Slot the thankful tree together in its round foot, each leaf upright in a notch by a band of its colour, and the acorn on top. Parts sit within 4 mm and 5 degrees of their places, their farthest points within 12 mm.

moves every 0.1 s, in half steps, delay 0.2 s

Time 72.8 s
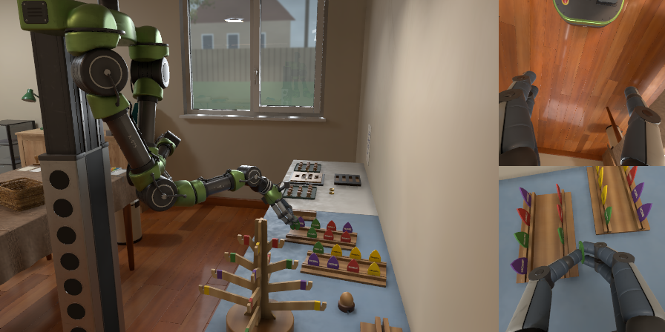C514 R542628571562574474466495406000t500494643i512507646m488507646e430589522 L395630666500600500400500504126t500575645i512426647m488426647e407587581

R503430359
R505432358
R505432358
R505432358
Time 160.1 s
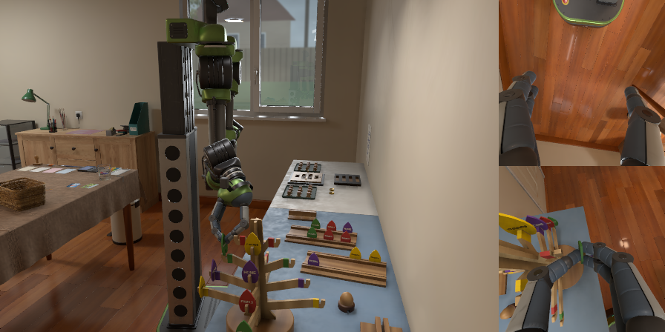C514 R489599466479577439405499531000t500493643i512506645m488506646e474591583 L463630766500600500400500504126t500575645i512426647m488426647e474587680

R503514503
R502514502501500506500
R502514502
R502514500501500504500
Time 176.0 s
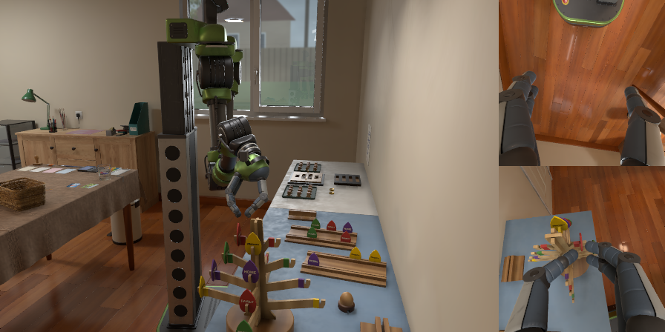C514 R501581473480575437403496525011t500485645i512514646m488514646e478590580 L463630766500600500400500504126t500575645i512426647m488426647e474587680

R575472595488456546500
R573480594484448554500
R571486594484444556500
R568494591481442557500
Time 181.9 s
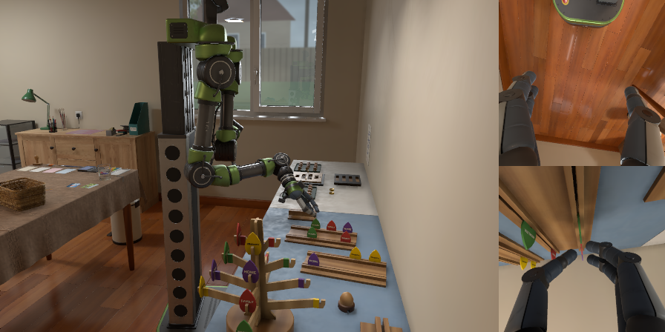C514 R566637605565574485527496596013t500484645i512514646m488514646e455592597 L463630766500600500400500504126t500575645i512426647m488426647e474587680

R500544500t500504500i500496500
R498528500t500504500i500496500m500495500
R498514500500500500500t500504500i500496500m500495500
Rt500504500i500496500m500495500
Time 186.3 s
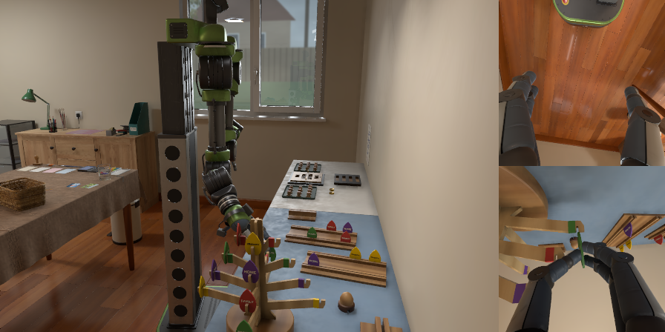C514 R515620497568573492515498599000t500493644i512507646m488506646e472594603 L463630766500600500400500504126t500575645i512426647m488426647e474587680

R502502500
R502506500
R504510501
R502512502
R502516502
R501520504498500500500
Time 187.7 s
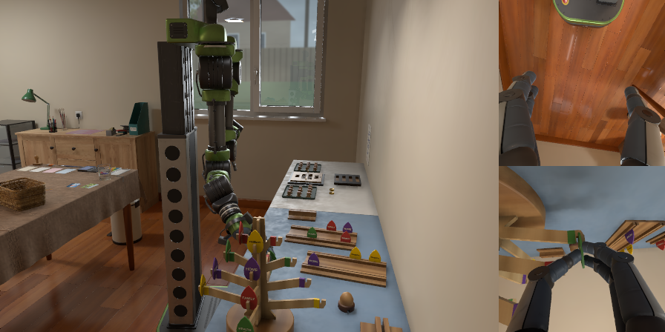C514 R516627497568573491515498599000t500493644i512507646m488506646e472594605 L463630766500600500400500504126t500575645i512426647m488426647e474587680

R499512496502500500500
R500518500
R500518500502500498500
R500514500
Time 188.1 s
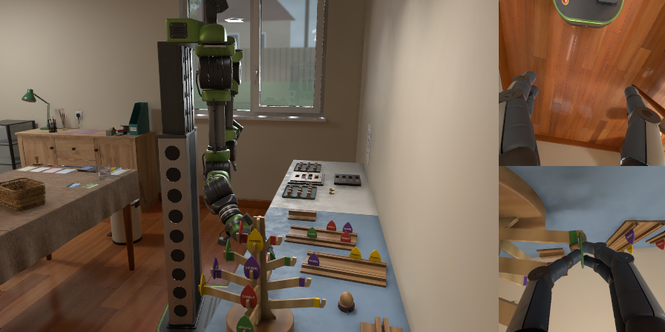C514 R516628497568573492515497599000t500493644i512507646m488505646e472594604 L463630766500600500400500504126t500575645i512426647m488426647e474587680

hold
hold
hold
hold
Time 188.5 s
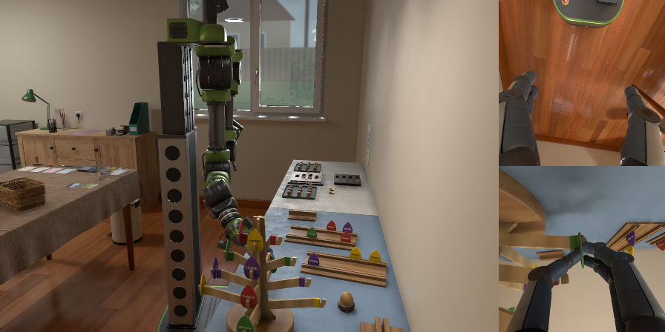C514 R516629497569572493515496599000t500493644i512507646m488505646e472594604 L463630766500600500400500504126t500575645i512426647m488426647e474587680

R502502502495502503500
R501502504493504505500t500521489i500479489m500479489
R501500504493504505500t500508497i500492497m500492497
R502500502493504503500t500499500i500501500m500501500
R502500502491506502500t500498500i500502500m500502500
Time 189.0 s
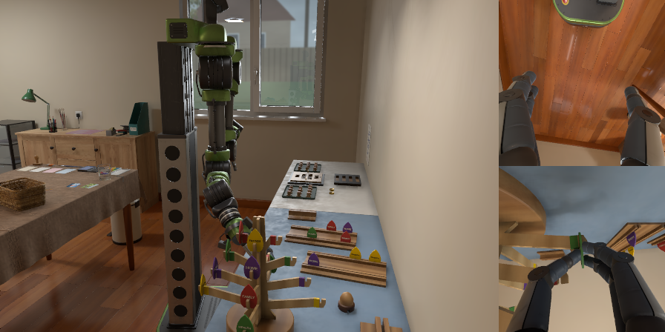C514 R516629497568573490516498599000t500493644i512507646m488506646e472594605 L463630766500600500400500504126t500575645i512426647m488426647e474587680

R500498502489510502500t500497499i500503499m500503499
R493492505489510502500i500503499m500503499
R482484508t500498500
R467474511t500499500i500502500m500502500
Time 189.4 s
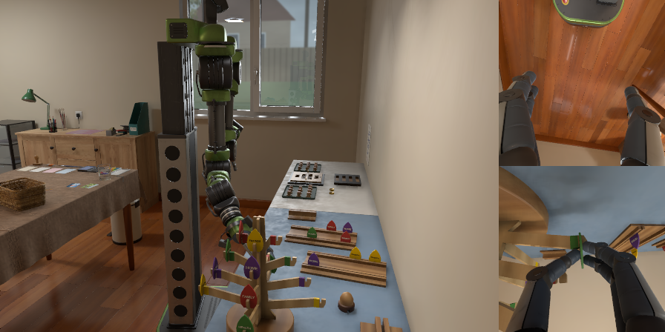C514 R516629497566573484520504598003t500489644i512510645m488509646e471594609 L463630766500600500400500504126t500575645i512426647m488426647e474587680

R456468515t500497501i500503501m500505501
R461470518t500497501i500503501
R479474522t500497501i500503501
R509480533t500498501
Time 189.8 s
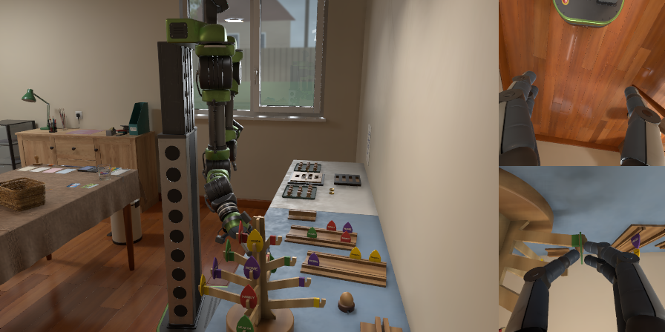C514 R511626498566573481522505597008t500487644i512512646m488512646e471594612 L463630766500600500400500504126t500575645i512426647m488426647e474587680

R537484547
R568488564502500500500m500501500
R591488578t500499500
R610494586504502499500
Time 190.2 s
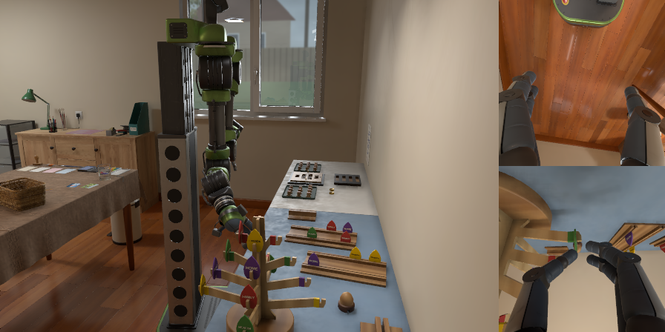C514 R512623503566573481522505597012t500485645i512514646m488514646e470593617 L463630766500600500400500504126t500575645i512426647m488426647e474587680

R622500588504502499500
R628508588504502499500
R628514586504502499500
R623522591505502497500
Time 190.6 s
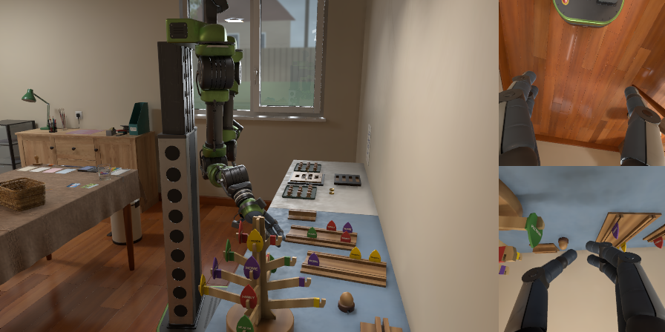C514 R529622516565574482523503597013t500484645i512514646m488515646e464592623 L463630766500600500400500504126t500575645i512426647m488426647e474587680

R618528598505504497500
R605528609
R594526621504502499500
R582520631504502499500
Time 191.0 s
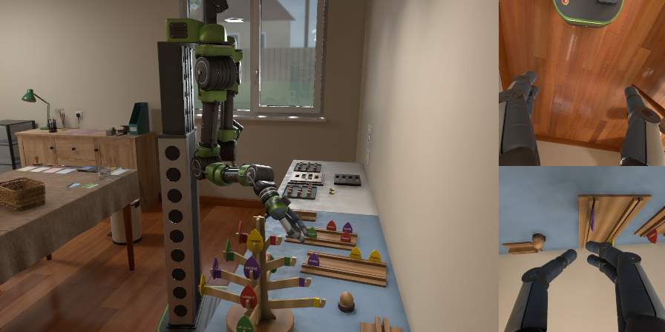C514 R548626531565574483524501597014t500484645i512514646m488515646e457592620 L463630766500600500400500504126t500575645i512426647m488426647e474587680

R574514637505502497500
R567510640505502497500
R564506643505502497500
R562502645504502499500
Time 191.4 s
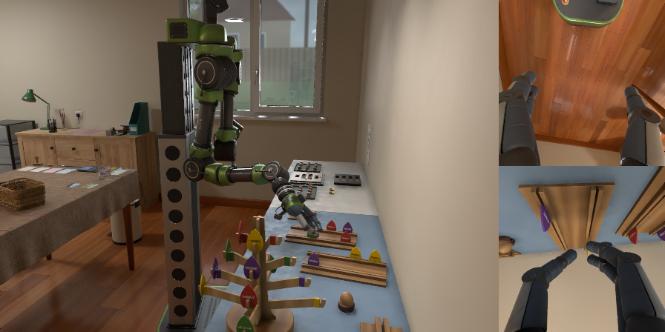C514 R562629553565574483526499597014t500484645i512514646m488515646e451591613 L463630766500600500400500504126t500575645i512426647m488426647e474587680

R560500646504502499500
R560498646504502499500
R558498644
R554498635504500499500
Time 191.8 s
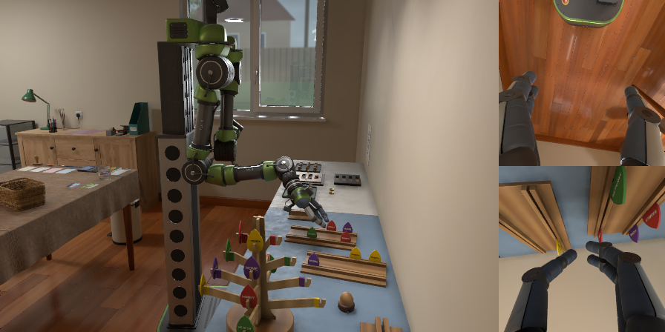C514 R570630573565574484527497596014t500484645i512514646m488515646e454592605 L463630766500600500400500504126t500575645i512426647m488426647e474587680

R547498619
R536502594
R526506569
R515514542
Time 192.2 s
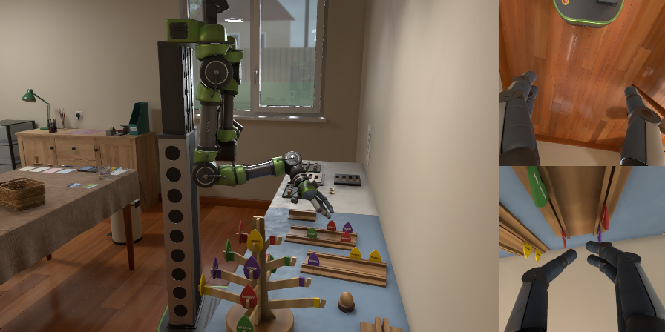C514 R578629593566574484528496596014t500484645i512514646m488515646e463594603 L463630766500600500400500504126t500575645i512426647m488426647e474587680

R505522522
R503522507
R500518502
R500510500
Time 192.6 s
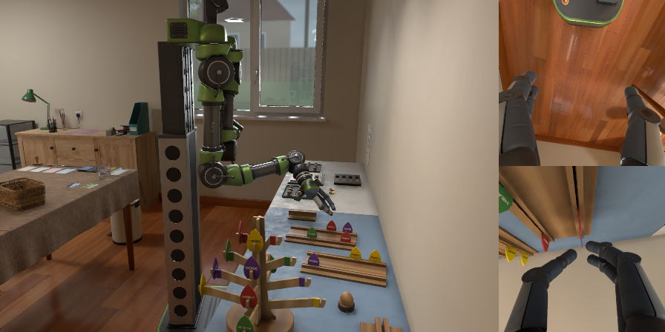C514 R581632600565574485528496596014t500484645i512514646m488515646e466594603 L463630766500600500400500504126t500575645i512426647m488426647e474587680

R498506500
R498504500
hold
hold
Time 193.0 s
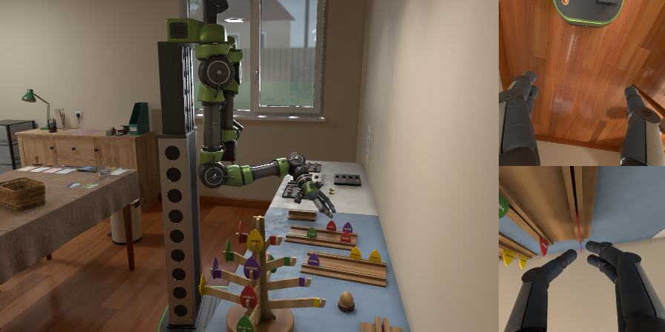C514 R581634600566574485527495596014t500484645i512514646m488515646e466594603 L463630766500600500400500504126t500575645i512426647m488426647e474587680

hold
R496510501
R494520501500500502500
R493538503
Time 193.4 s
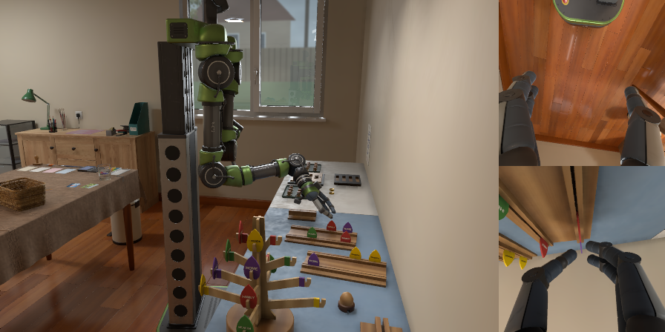C514 R581635600566574485527495596014t500484645i512514646m488515646e466594603 L463630766500600500400500504126t500575645i512426647m488426647e474587680

R496548501t500504500i500496500m500496500
R498550502t500505500
R500542500i500495500m500496500
R498528500t500505500i500495500m500495500
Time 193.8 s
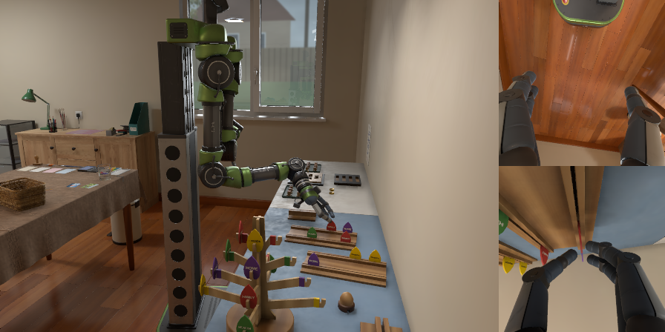C514 R580641600565574485527496596009t500487645i512512647m488513646e466594603 L463630766500600500400500504126t500575645i512426647m488426647e474587680

Rt500505500i500495500m500495500
R498506500t500505500i500495500m500495500
R498500500t500499500i500499500m500498500
R498492500t500512494i500490496m500491496
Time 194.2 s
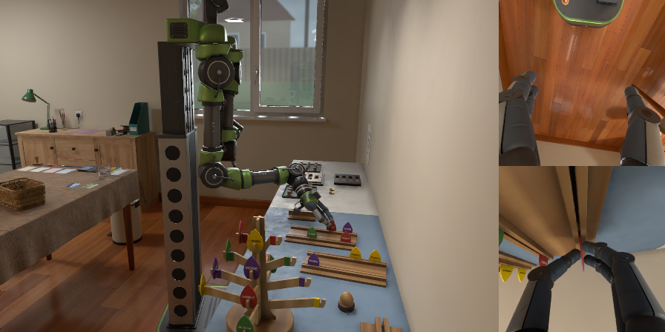C514 R580644600565574485527496596000t500491646i512508647m488509647e466594603 L463630766500600500400500504126t500575645i512426647m488426647e474587680

R498480500t500524485i500481489m500482490
R498468498t500532477i500474484m500475485
R495460493t500530479
R488454479
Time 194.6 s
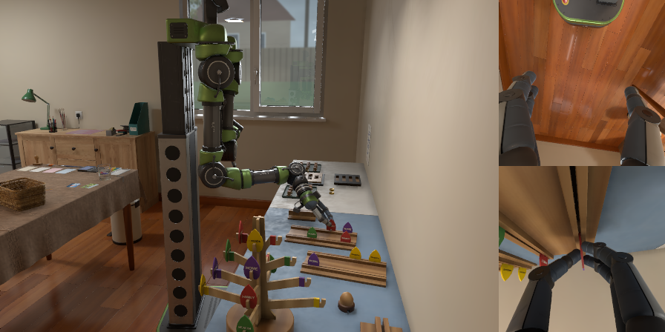C514 R580642600565575485527496596000t500493644i512507646m488507646e466594603 L463630766500600500400500504126t500575645i512426647m488426647e474587680

R478452462t500529481
R465446437500498500500
R454442414
R447438396498496500500
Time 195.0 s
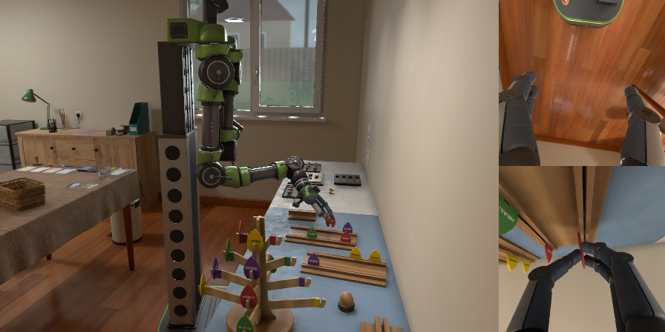C514 R578635596565575485527496596000t500494644i512507646m488507646e462594603 L463630766500600500400500504126t500575645i512426647m488426647e474587680

R444438383
R443438377496496499500
R445442371496496499500
R447446367496496499500
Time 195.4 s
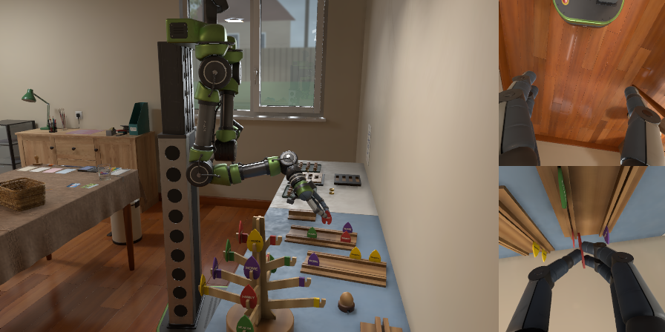C514 R569625576565575486525496597000t500494644i512507646m488507646e453592605 L463630766500600500400500504126t500575645i512426647m488426647e474587680

R450452366496496499500
R448458366
R442464366494498501500
R431468368494498501500
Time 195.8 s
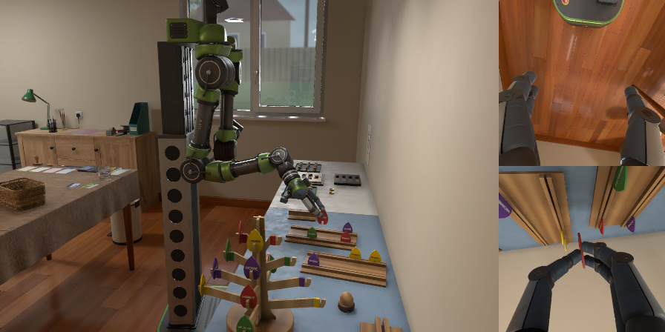C514 R563618558565575487522497597000t500494644i512507646m488507646e451591613 L463630766500600500400500504126t500575645i512426647m488426647e474587680

R422472372494496501500
R415472377
R408472379496496501500
R405470383
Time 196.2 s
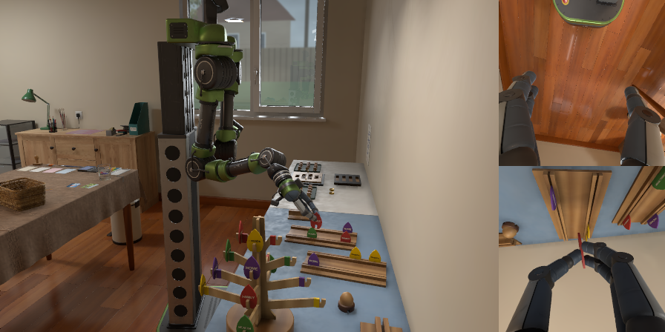C514 R552614538566574487520499598000t500494644i512507646m488507646e456592618 L463630766500600500400500504126t500575645i512426647m488426647e474587680

R403470384496496501500
R402470386
R400472388496496501500t500528482i500474484m500475485
R400472388496496501500
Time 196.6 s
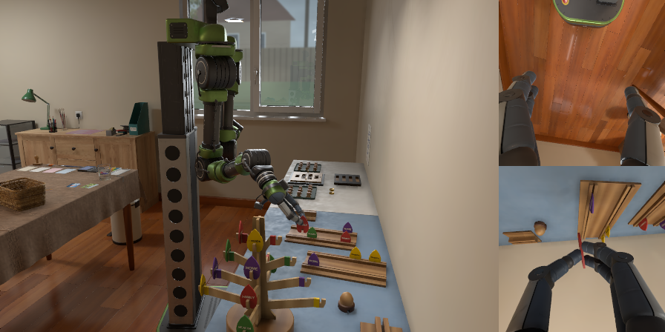C514 R538610520566574488518500598000t500494644i512507646m488507646e465593617 L463630766500600500400500504126t500575645i512426647m488426647e474587680

R401474390496496501500
R408476398
R418482408498498502500
R433490426
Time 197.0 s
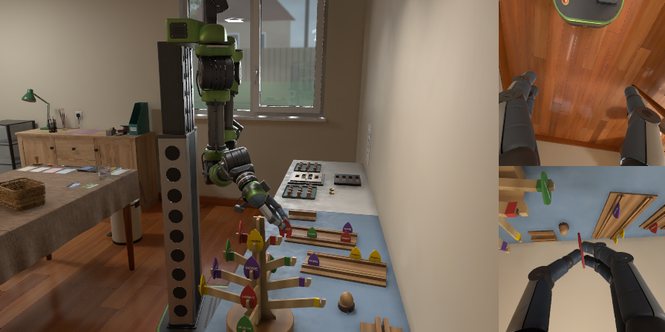C514 R523606503566574488516502599000t500494644i512507646m488507646e471594606 L463630766500600500400500504126t500575645i512426647m488426647e474587680

R449498442
R468510460
R481520473
R493520486
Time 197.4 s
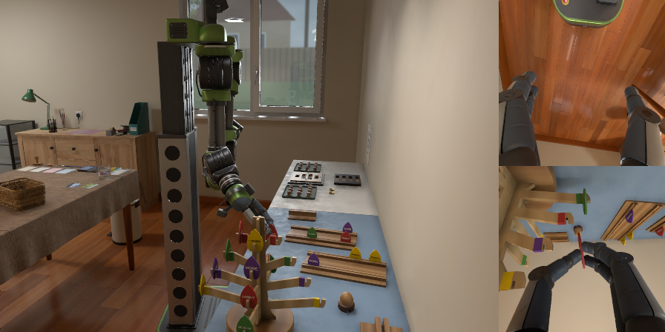C514 R514605492566574488515502599000t500494644i512507646m488507646e473594597 L463630766500600500400500504126t500575645i512426647m488426647e474587680

R497516493
hold
R500506500
hold
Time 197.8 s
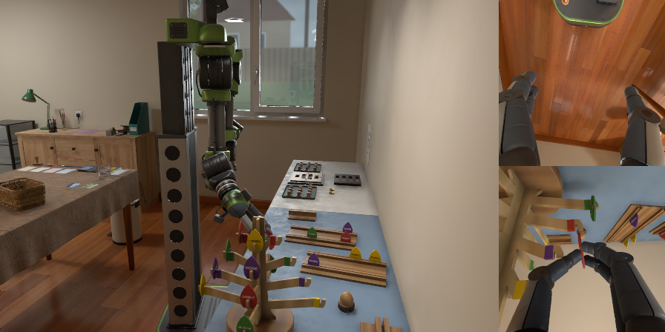C514 R514608490566574488516503599000t500494644i512507646m488507646e473594596 L463630766500600500400500504126t500575645i512426647m488426647e474587680

hold
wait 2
R500502500502498498500
R500506500
R498510498502498498500
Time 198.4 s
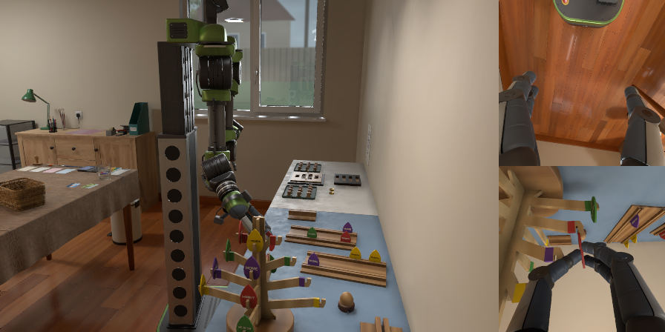C514 R514609490566574488515502599000t500494644i512507646m488507646e473594596 L463630766500600500400500504126t500575645i512426647m488426647e474587680

R498514498502498498500
R498514498502498498500
R499514496504498499500
R499514496
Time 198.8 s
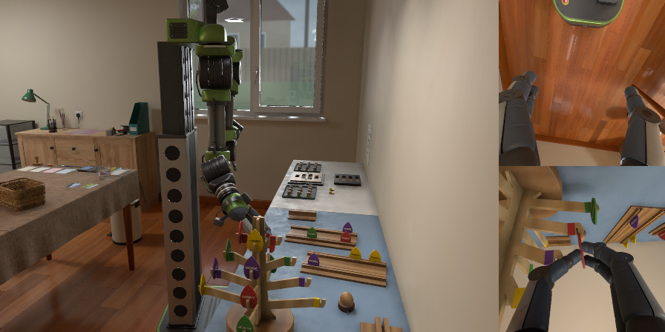C514 R514611490566574490514501599000t500494644i512507646m488507646e473594595 L463630766500600500400500504126t500575645i512426647m488426647e474587680

R499514496504500499500t500527483i500473484m500474485
R498512498504500499500
R498514498507500497500
R498514498
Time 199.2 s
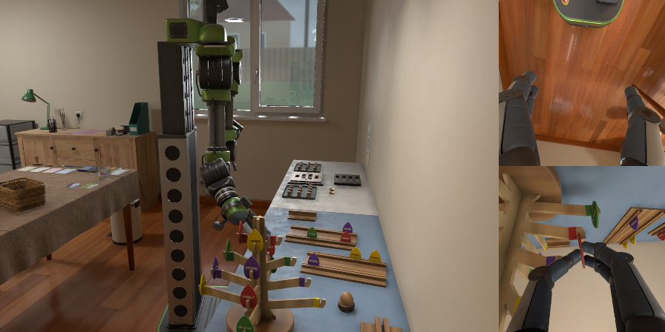C514 R514613489567574492514499599000t500493644i512506646m488507646e473593594 L463630766500600500400500504126t500575645i512426647m488426647e474587680

R498514498506500499500
R498514500504500499500
R500514500
R500514500
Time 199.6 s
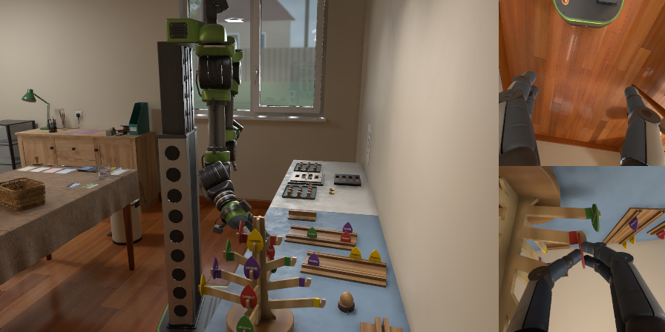C514 R513615489567574494514495599000t500493644i512506646m488507646e473593593 L463630766500600500400500504126t500575645i512426647m488426647e474587680

R500510500
hold
R500504502
hold
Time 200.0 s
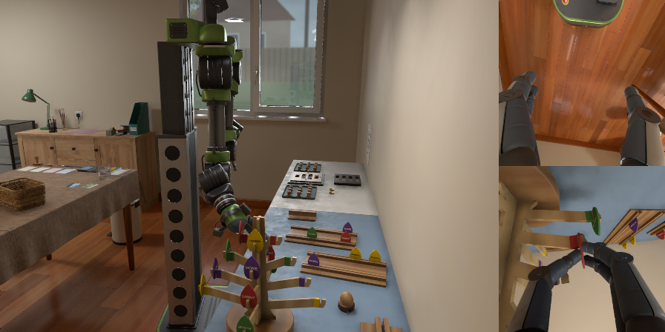C514 R513616489568573495514495599000t500493644i512506646m488507646e473593593 L463630766500600500400500504126t500575645i512426647m488426647e474587680

hold
Rt500514493i500485493m500486493
R500500502t500501500i500499500m500499500
R500498502496506501500t500499500i500501500m500501500
R498498502489510502500t500498500i500503500m500503500
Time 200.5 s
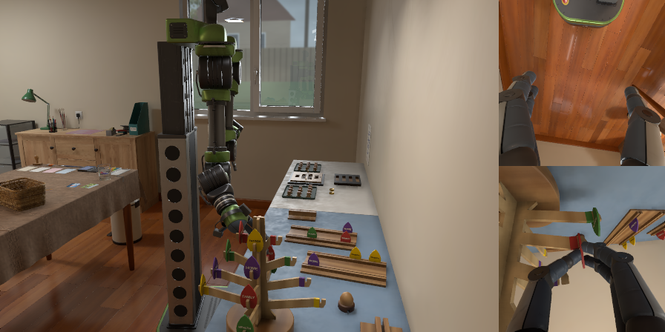C514 R513616489568573494514495599000t500492644i512507647m488508646e473593593 L463630766500600500400500504126t500575645i512426647m488426647e474587680

R493494505t500497499i500503499m500503499
R484486507
R469476512i500502500m500502500
R458468515t500497501i500504501m500504501
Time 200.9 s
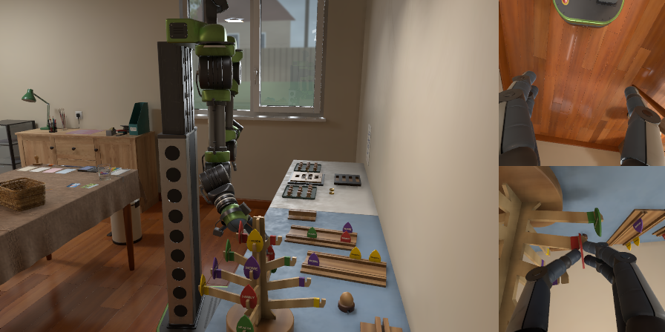C514 R513616489567573489518499598004t500489644i512510646m488510646e472594596 L463630766500600500400500504126t500575645i512426647m488426647e474587680

R459470518t500496502i500504501
R473476521
R497486532t500497501i500502500m500502500
R521496546500502500500
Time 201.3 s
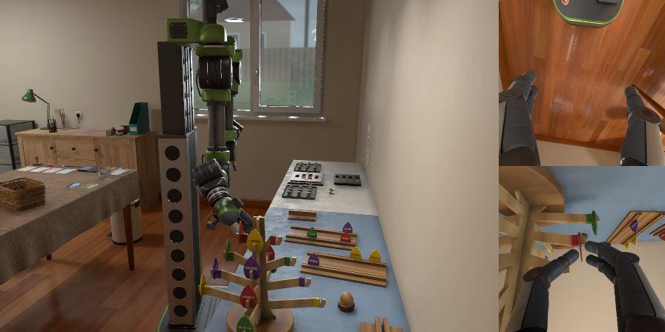C514 R507612491567573488518500598011t500486645i512514647m488514646e472594598 L463630766500600500400500504126t500575645i512426647m488426647e474587680

R547504566502504500500m500501500
R568508581
R586510595502506500500
R599512600504508499500
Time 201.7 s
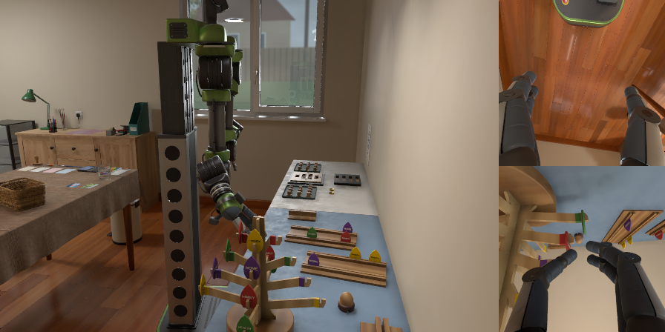C514 R514612501566574487520499598013t500484645i512515647m488515646e472594606 L463630766500600500400500504126t500575645i512426647m488426647e474587680

R607516600504508499500
R612520596504508499500
R616530585504508499500
R616540577504508499500
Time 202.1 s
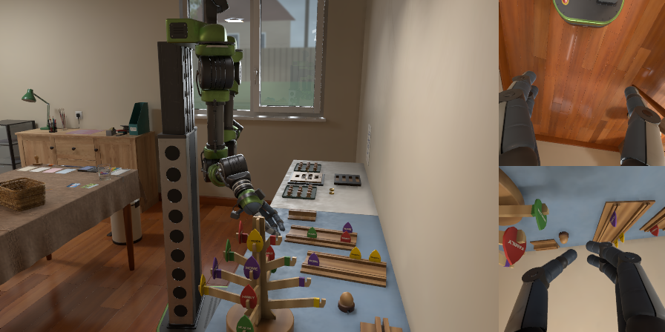C514 R528614514566574486524497597013t500484645i512515647m488515646e467593618 L463630766500600500400500504126t500575645i512426647m488426647e474587680

R610554569504508499500
R596564564
R574566553502504498500
R553562540
